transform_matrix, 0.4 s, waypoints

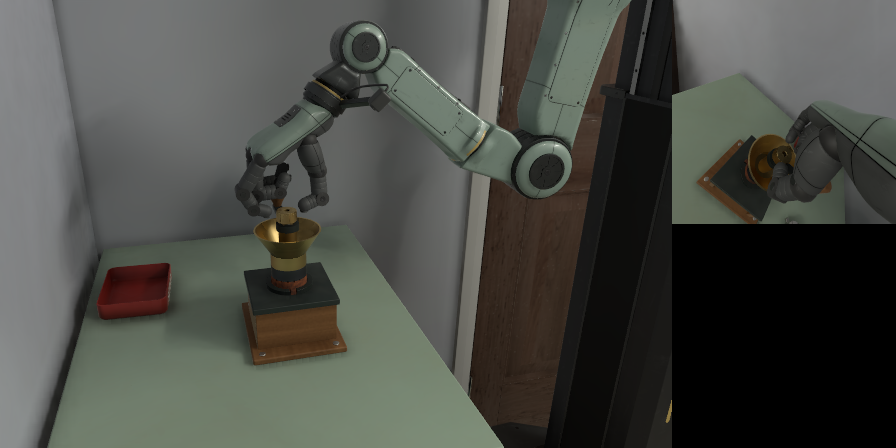R 554 -11 194, 0 0 -100, 100 9 0, 23, tips 22 27 129, 22 86 130, 8 53 90, -13 48 80. Camera 704 761 504, -26 -89 -38, -96 28 0
matrix: -0.090 0.996 -0.001 0.554 0.996 0.090 0.001 -0.011 0.001 -0.001 -1.000 0.194; gripper: 0.023; thumb: 0.022 0.027 0.129; index: 0.022 0.086 0.130; middle: 0.008 0.053 0.090; ring: -0.013 0.048 0.080

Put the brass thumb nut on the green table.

matrix: 0.018 1.000 -0.002 0.552 1.000 -0.018 0.001 -0.012 0.001 -0.002 -1.000 0.185; gripper: 0.016; thumb: 0.022 0.031 0.129; index: 0.023 0.077 0.131; ring: -0.014 0.048 0.080
